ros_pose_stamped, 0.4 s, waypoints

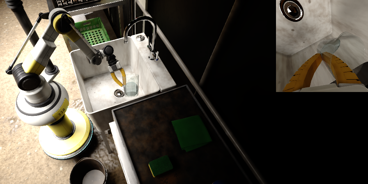R 454 326 216, 61 -40 -68, 74 60 31, 2. Camera 866 -381 1342, -22 51 -83, 92 40 0
pose: {position: {x: 0.4542, y: 0.3264, z: 0.2164}, orientation: {x: 0.447, y: 0.801, z: -0.027, w: 0.398}}
gripper: {position: 0.0021}

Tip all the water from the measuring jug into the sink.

pose: {position: {x: 0.4721, y: 0.2924, z: 0.2561}, orientation: {x: 0.336, y: 0.796, z: -0.085, w: 0.496}}
gripper: {position: 0.0000}
